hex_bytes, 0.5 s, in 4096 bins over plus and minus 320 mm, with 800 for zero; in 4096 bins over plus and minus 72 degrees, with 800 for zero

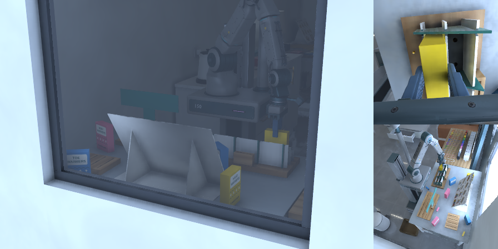R 358 587 1821, 0 100 0, -47 0 -88, 33. Base. Camera 1507, 0 29 96, 100 1 0

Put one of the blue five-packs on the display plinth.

7FE8037DE80980C801962800800800
